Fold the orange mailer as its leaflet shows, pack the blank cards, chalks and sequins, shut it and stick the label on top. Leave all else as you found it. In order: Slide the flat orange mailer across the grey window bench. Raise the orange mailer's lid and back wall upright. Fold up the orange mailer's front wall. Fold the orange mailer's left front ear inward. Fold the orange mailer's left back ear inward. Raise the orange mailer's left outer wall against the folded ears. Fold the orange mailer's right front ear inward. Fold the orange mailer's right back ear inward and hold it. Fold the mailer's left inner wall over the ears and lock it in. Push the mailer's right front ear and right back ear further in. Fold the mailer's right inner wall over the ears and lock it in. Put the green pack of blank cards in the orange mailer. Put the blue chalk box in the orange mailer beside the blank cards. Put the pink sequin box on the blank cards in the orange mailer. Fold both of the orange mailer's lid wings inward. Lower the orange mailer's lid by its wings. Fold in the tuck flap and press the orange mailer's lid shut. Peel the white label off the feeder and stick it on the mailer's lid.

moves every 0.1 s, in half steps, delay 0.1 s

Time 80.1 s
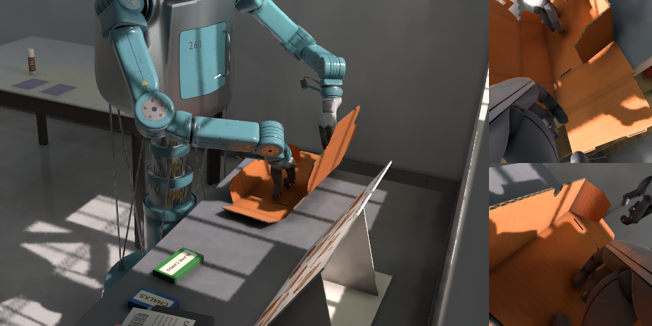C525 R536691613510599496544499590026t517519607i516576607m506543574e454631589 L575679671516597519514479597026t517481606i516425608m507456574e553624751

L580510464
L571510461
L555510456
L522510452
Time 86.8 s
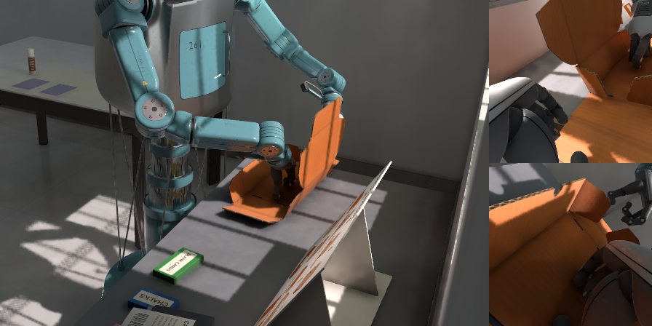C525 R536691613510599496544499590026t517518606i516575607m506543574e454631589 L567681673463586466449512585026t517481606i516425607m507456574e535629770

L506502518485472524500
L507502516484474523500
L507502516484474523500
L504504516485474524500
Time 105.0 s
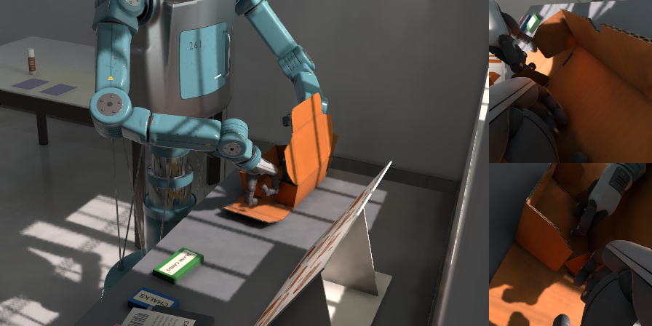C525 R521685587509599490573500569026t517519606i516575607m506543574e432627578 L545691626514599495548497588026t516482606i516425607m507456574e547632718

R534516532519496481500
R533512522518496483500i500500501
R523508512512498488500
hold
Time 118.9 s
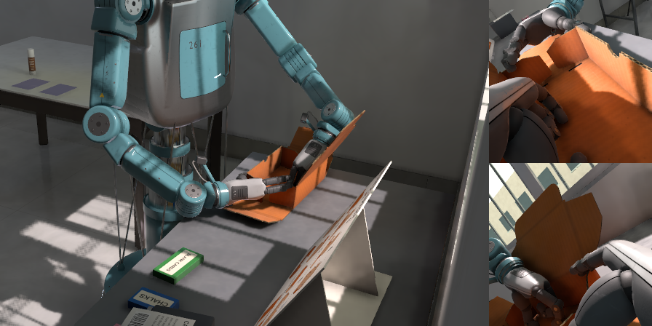C525 R523675603549514586587485453096t515483620i521604625m509611624e423644601 L544691626479597514547498588026t516482606i516424607m507456574e547628704

L497522505500502484500
L497522505496502476500
L497522505493504473500
Rm495495501 L497522505492504471500
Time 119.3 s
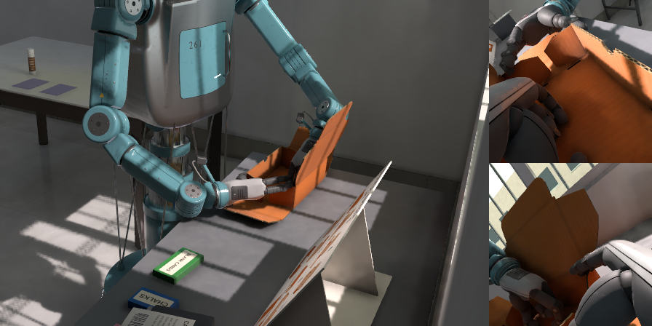C525 R523675603549514586587485453096t515483620i521603625m509610624e422644602 L544691626491599508547497588026t516482606i516425608m507456574e547630710

L499522506492502471500
L499522506495500478500
L500522504501500487500
Li498487505
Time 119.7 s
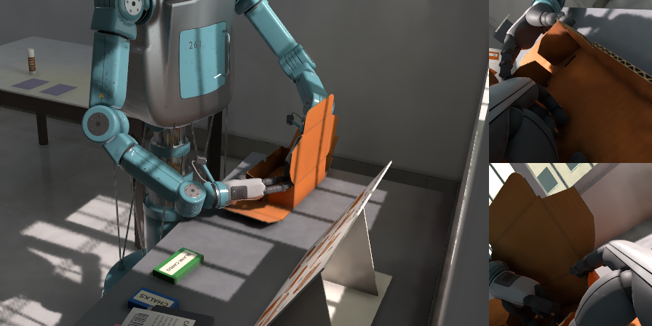C525 R523675603549514586587485453096t516483620i521603625m509608624e422644602 L545691626507600499547498588026t516482606i516424608m507456574e547631716

hold
hold
R501508498500500500500t499500500i500502500m497498501
R501504498499500497500t500498499i500506498m497502499
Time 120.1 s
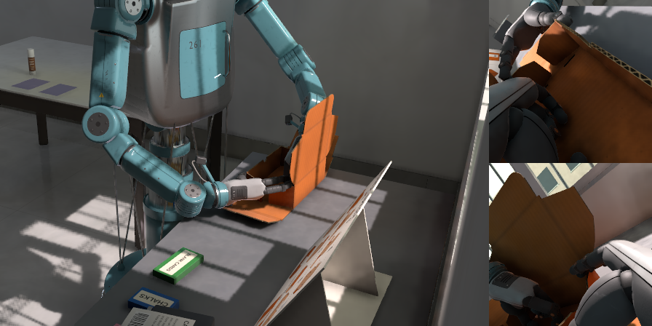C525 R523675603549514586587484453096t516483620i521604625m509608624e423644602 L545691626508600499547497588026t516482606i516424608m507456574e547631716

Rt500497498i500510495m497506497
Rt500497498i500511494m497507496
Rt499498498i500509495m497506496
Ri500507496m496503497
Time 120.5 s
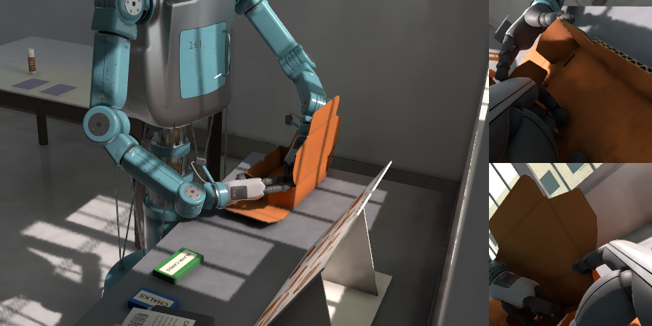C525 R523675603549514586587483453096t516478618i521612622m508616620e423644602 L545691626508600499547497588026t516482606i516424608m507456574e547631716

Li498488505
Ri500505497m495500500
Ri500504497m495500500
Ri500504497m494499500
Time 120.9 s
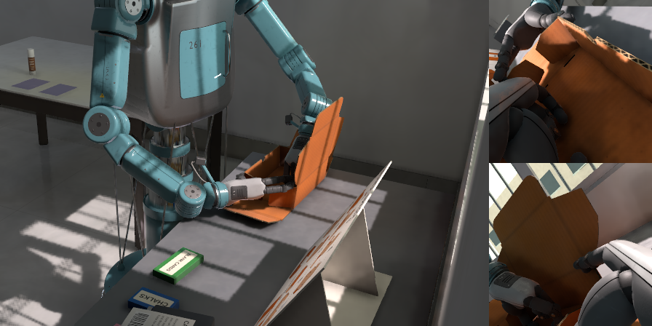C525 R523675603549514586587482453096t515478617i521613621m506618619e423644602 L545691626508600499547497588026t516482606i516424608m507456574e547631716

Rt501500500i500504497m494498501
hold
Rm495497501
Rt501501500m495497501 Li498488504
Rt502501500
hold
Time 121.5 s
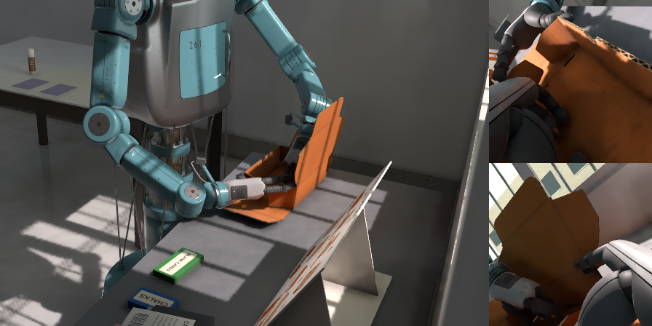C525 R523675603549514586587482454096t516478617i521614621m505617619e423644602 L545691626508600499547497588026t516482606i516424607m507456574e547631716

Rt501501500m495497501
Rt499499500i500495502m498499500
Rt497502502i501502499m498496503
Rt498503502i501504497 Li498489505
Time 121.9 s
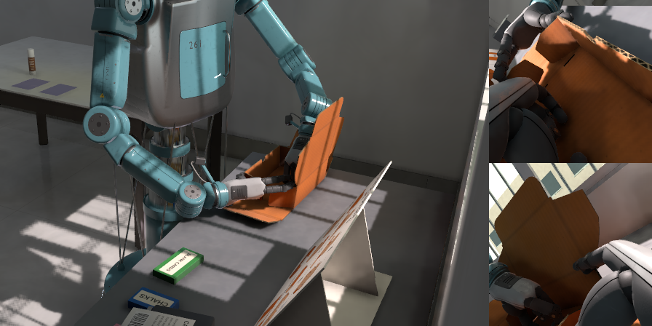C525 R523675603549514586587482453096t516478617i521609623m505617619e423644602 L545691626508600499547497588027t516482606i516424607m507456574e547631716

Rt500504502i500506496m497495503
Rt502503502m497495502
Rt501503501
Rm496496501 Li498489506
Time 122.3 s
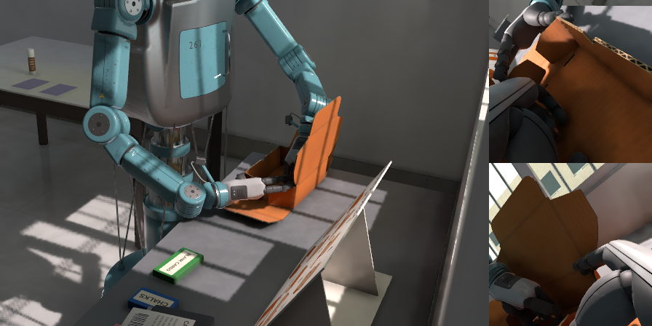C525 R523675603549514586587482453096t516479619i521611622m506614622e423644602 L545691626508600499547497588026t516482606i516424607m507456574e547631716

Rt500503501
Rm495497500
hold
hold
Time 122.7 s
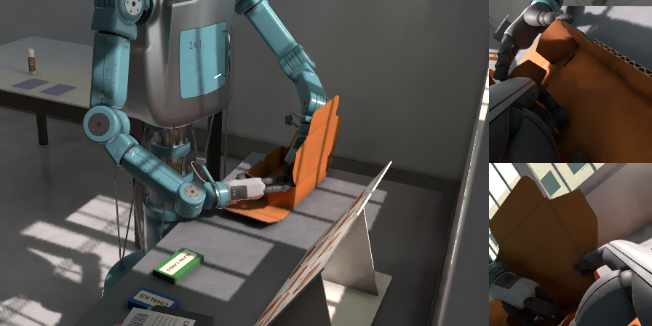C525 R523675603549514586587482454096t516481619i521611622m505613621e423644602 L545691626508600499547497588026t516482606i516425607m507456574e547631716

Ri501504497m495498500
Rt500501500 L501516503
Rm494498500 L501478503505500496500
L501434503502500492500
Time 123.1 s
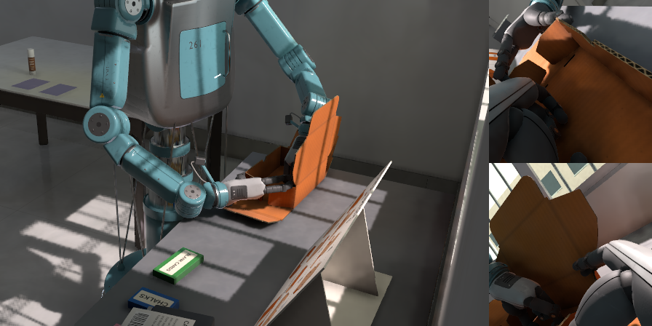C525 R523675603549514586587482454096t516481619i521611622m505613621e423645602 L545690626509600500547496588029t516482606i515419611m507456574e548631716

L501400498500500493500i499497500e536470510
Rm494499500 L503390507497500493500i501508496e538466514
Rt499500500 L515404530492496498500i502510495
Rm494499501 L528420554486490501500
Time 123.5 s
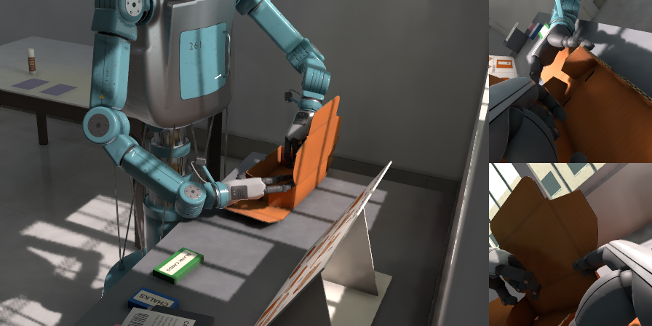C525 R523675603549513586587481454096t516481619i521611622m504613621e423645602 L546669628513599496546497589028t516482606i516421609m507456574e555625721

L536446580482486506500
Rt499500500m494499501 L543466594478486510500i500501500
L546478601477486512500
Rt499500500m494499500 L548480602477484512500
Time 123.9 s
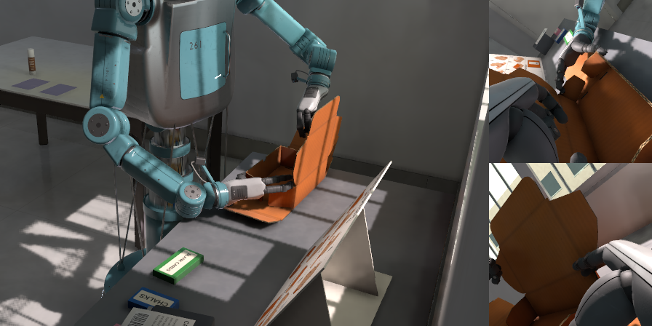C525 R523675603549513586586481453096t516480619i521611622m504614621e423645602 L554660646509598482537513592026t516482606i516424608m507456574e557622746

L547488604478484510500
L544500604479486508500
L543518603484492504500
L541534598487496502500
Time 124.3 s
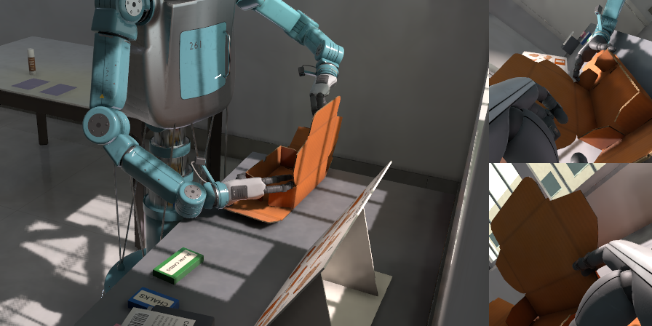C525 R523675603549513586586481453096t515480619i521612622m504614621e423645602 L563659666506595469528528592026t516482606i516424608m507456574e552611771

L540544597491498499500
L536550595492500498500
L528562585494500499500
L517568571496500500500
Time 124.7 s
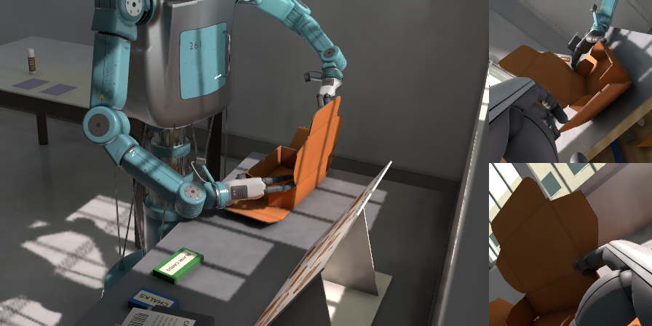C525 R523675603549513586586481453096t515480619i521612622m504614621e423645602 L570669685507593463527534590026t516482606i516424608m507456574e545606782

Rt501500500m495498500 L509548543
hold
hold
hold
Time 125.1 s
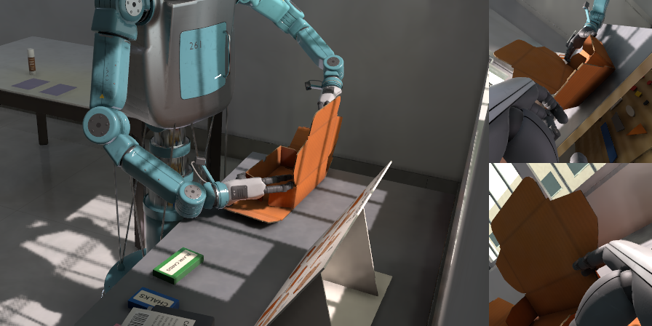C525 R523675603549514586587481453096t516480619i521612622m504614621e423645602 L571675691507592462527535590026t516482606i516424608m507456574e542609783

L500500500
Lt501500501i500499502
Rt501501501 Lt502504508i499493510
Lt501513516i498482516
Lt500523515i499477513
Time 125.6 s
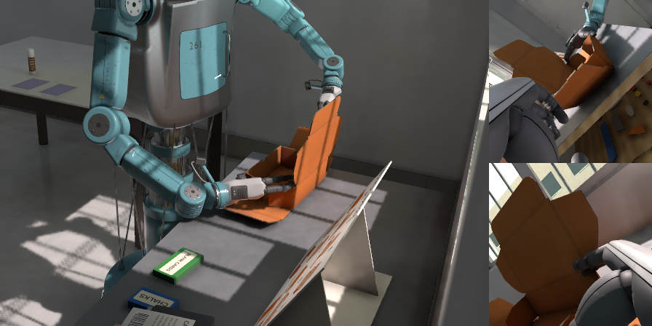C525 R523675603549514586586481453096t516480619i521612622m504614621e423645602 L571675691507592462527535590032t517485612i515419616m507456574e542608783

Rm494498501 Lt498525507i501483505
Lt500517501i501490499
Lt499507499i501496499
Lt499502500
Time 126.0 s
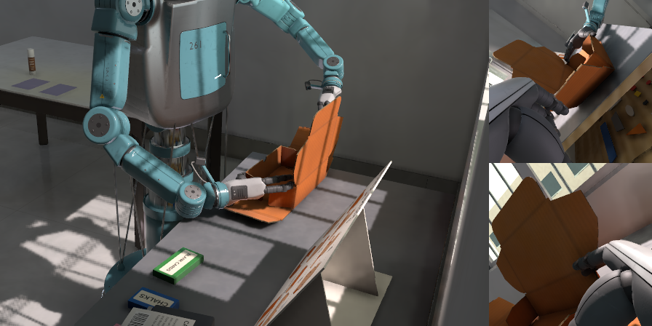C525 R523675603549514586586481454096t516480619i521612622m504614621e423645602 L571675691507592462527535590069t517511623i515399625m507456574e542608783

Rt500502500
Rm495497501
hold
hold
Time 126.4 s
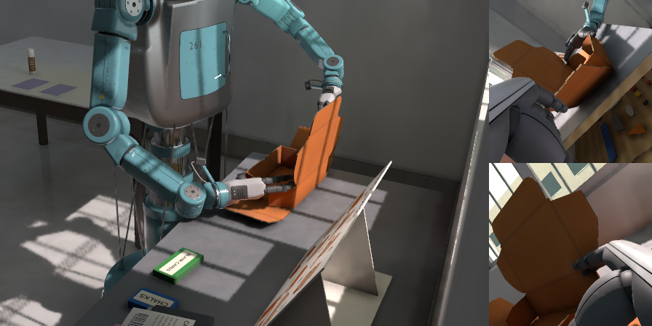C525 R523675603549514586586481453096t517481619i521612622m504614621e423645602 L571675691507592462527535590071t515512623i515394624m507456574e542608783

hold
L499502497497500501500t500497501
L497508486490502501500t500490501i500506501
Rt499500500m495497500 L492516474484504504500t500485501i500511502
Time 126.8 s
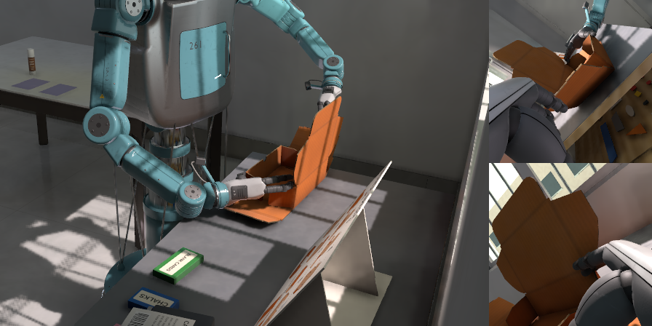C525 R523675603549514586586481453096t517481619i521612622m504614621e423645602 L571675691507592461527536589070t515510624i515395624m507456574e541610783

L489520468480506506500t500487500i500511501
L490516463478508505500t500489500i500512500
L486502454478510505500t500488500i500512500
L480486441478512505500t500486500i500512500
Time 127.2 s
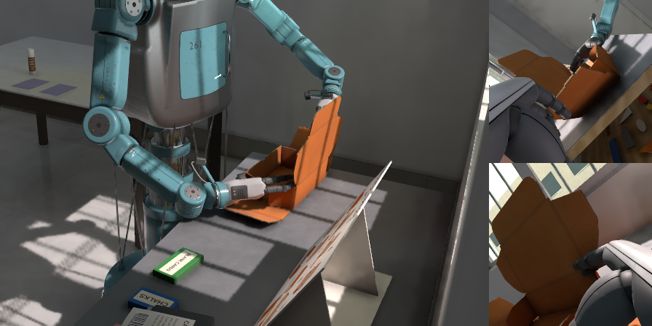C525 R523675603549514586586481453096t516480619i521612622m504613621e423645602 L569678683501585448530550581045t516493624i516411625m507456574e537622776

L474480435479512508500t500488500i500512500e503534460
L472480434481512512500t500498500i500503500
Rt500500501 L474482435486512512500t501486498i501515498m500500498
L475484438491512511500t502471492i503529492m500500497
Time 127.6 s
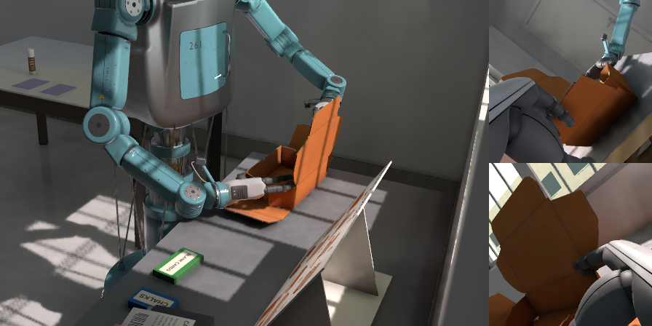C525 R523675603549514586587481454096t516480619i521612622m504613621e423645602 L563674670491576436533563571028t515482625i516422625m507456574e538629767

Rm494498501 L476488443495512509500t504460485i505538485m500500497
Rt501501500 L478492447499512509500t499511502i498490502m500500502
Rt501502500m494499501 L479496450502514508500t498522506i497478507m500500502
L481502454503514507500i498481506
